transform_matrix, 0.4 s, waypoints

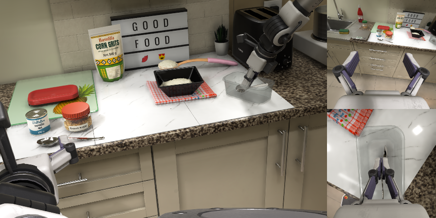R 576 -508 44, 47 -11 -88, -23 -97 -1, 1. L 585 330 273, 75 -64 -16, -64 -76 5, 96. Camera 150 619 563, 50 -74 -45, -85 -52 -8
right matrix: 0.852 -0.234 0.468 0.576 -0.208 -0.972 -0.107 -0.508 0.480 -0.006 -0.877 0.044; gripper: 0.001
left matrix: 0.154 -0.644 0.749 0.585 -0.069 -0.764 -0.642 0.330 0.986 0.047 -0.162 0.273; gripper: 0.096

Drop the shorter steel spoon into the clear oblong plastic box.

right matrix: 0.854 -0.242 0.460 0.576 -0.213 -0.970 -0.115 -0.508 0.474 0.001 -0.880 0.044; gripper: 0.015
